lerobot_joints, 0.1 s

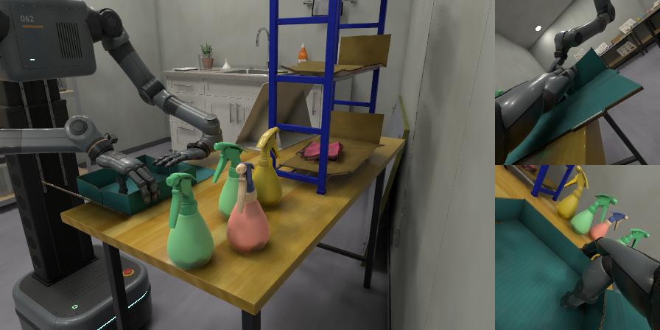R joints 4 22 -42 100 -15 -48 48, 539 -75 30, 22 5 -97, 96 18 23, 88, tips 18 -4 123, 28 99 125, 6 102 125, -18 102 121. L joints 7 30 -15 77 107 -77 -98, 443 145 -23, 2 -59 -80, -4 80 -59, 28, tips 58 -103 74, 33 -143 96, 6 -153 102, -22 -145 97. Torso joints 680. Base. Camera 1250 -614 413, -53 78 -34, 83 56 -1
{"right_j1.pos": 4.0, "right_j2.pos": 22.5, "right_j3.pos": -42.4, "right_j4.pos": 100.4, "right_j5.pos": -15.1, "right_j6.pos": -48.1, "right_j7.pos": 47.5, "right_grip.pos": 91, "right_thumb_x.pos": 17.8, "right_thumb_y.pos": -3.8, "right_thumb_z.pos": 123.1, "right_index_x.pos": 28.3, "right_index_y.pos": 98.5, "right_index_z.pos": 125.3, "right_middle_x.pos": 5.6, "right_middle_y.pos": 102.3, "right_middle_z.pos": 124.6, "right_ring_x.pos": -17.6, "right_ring_y.pos": 102.2, "right_ring_z.pos": 120.9, "left_j1.pos": 7.2, "left_j2.pos": 29.8, "left_j3.pos": -14.8, "left_j4.pos": 76.8, "left_j5.pos": 106.8, "left_j6.pos": -77.0, "left_j7.pos": -98.0, "left_grip.pos": 30, "left_thumb_x.pos": 58.2, "left_thumb_y.pos": -103.0, "left_thumb_z.pos": 73.8, "left_index_x.pos": 33.4, "left_index_y.pos": -142.9, "left_index_z.pos": 95.9, "left_middle_x.pos": 5.6, "left_middle_y.pos": -152.8, "left_middle_z.pos": 101.5, "left_ring_x.pos": -21.9, "left_ring_y.pos": -144.6, "left_ring_z.pos": 96.5, "t1.pos": 680.0, "forward.pos": 0.0, "left.pos": 0.0, "turn_left.pos": 0.0}

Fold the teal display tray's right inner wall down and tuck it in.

{"right_j1.pos": 3.8, "right_j2.pos": 22.3, "right_j3.pos": -42.0, "right_j4.pos": 100.5, "right_j5.pos": -16.6, "right_j6.pos": -47.7, "right_j7.pos": 48.0, "right_grip.pos": 98, "right_thumb_x.pos": 20.5, "right_thumb_y.pos": -7.9, "right_thumb_z.pos": 122.0, "right_index_x.pos": 28.3, "right_index_y.pos": 97.4, "right_index_z.pos": 125.3, "right_middle_x.pos": 5.6, "right_middle_y.pos": 107.2, "right_middle_z.pos": 124.6, "right_ring_x.pos": -17.6, "right_ring_y.pos": 107.1, "right_ring_z.pos": 120.9, "left_j1.pos": 7.2, "left_j2.pos": 29.6, "left_j3.pos": -14.9, "left_j4.pos": 76.4, "left_j5.pos": 106.5, "left_j6.pos": -76.9, "left_j7.pos": -98.3, "left_grip.pos": 29, "left_thumb_x.pos": 58.3, "left_thumb_y.pos": -103.1, "left_thumb_z.pos": 73.8, "left_index_x.pos": 33.4, "left_index_y.pos": -140.4, "left_index_z.pos": 98.4, "left_middle_x.pos": 5.6, "left_middle_y.pos": -152.9, "left_middle_z.pos": 101.4, "left_ring_x.pos": -21.9, "left_ring_y.pos": -143.7, "left_ring_z.pos": 97.5, "t1.pos": 679.2, "forward.pos": 0.0, "left.pos": 0.0, "turn_left.pos": 0.0}
